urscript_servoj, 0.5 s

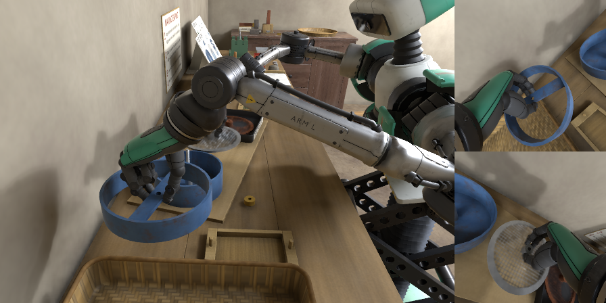R joints 113 20 -92 96 61 -85 84, 582 21 82, -1 0 -100, 99 -11 -1, 16, tips 16 31 124, 23 63 125, 6 61 125, -10 41 59, -21 40 54. L joints 144 81 -110 89 94 -70 2, 568 471 183, 1 0 -100, -100 10 -1, 19, tips 15 -30 124, 24 -64 125, 6 -64 125, -10 -43 56, -22 -42 51. Torso joints 138. Base. Camera 391 866 486, 15 -87 -48, -98 -18 2
servoj([1.9744, 0.3505, -1.6133, 1.6783, 1.0566, -1.4825, 1.4610]) # right
rq_move(212) # right
set_thumb([0.016, 0.031, 0.124]) # right
set_index([0.023, 0.063, 0.125]) # right
set_middle([0.006, 0.061, 0.125]) # right
set_ring([-0.010, 0.041, 0.059]) # right
set_little([-0.021, 0.040, 0.054]) # right
servoj([2.5046, 1.4195, -1.9246, 1.5500, 1.6417, -1.2172, 0.0274]) # left
rq_move(205) # left
set_thumb([0.015, -0.030, 0.124]) # left
set_index([0.024, -0.064, 0.125]) # left
set_middle([0.006, -0.064, 0.125]) # left
set_ring([-0.010, -0.043, 0.056]) # left
set_little([-0.022, -0.042, 0.051]) # left
set_torso([0.138])
set_base([0.000, 0.000, 0.0000])

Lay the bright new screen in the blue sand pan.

servoj([2.0733, 0.1166, -1.5134, 1.4021, 1.1679, -1.5105, 1.2797]) # right
rq_move(253) # right
set_thumb([0.017, 0.049, 0.118]) # right
set_index([0.022, 0.053, 0.122]) # right
set_middle([0.006, 0.052, 0.121]) # right
set_ring([-0.010, 0.042, 0.057]) # right
set_little([-0.022, 0.042, 0.051]) # right
servoj([2.5071, 1.4193, -1.9227, 1.5508, 1.6412, -1.2209, 0.0286]) # left
rq_move(244) # left
set_thumb([0.016, -0.048, 0.118]) # left
set_index([0.022, -0.055, 0.122]) # left
set_middle([0.006, -0.055, 0.121]) # left
set_ring([-0.011, -0.042, 0.056]) # left
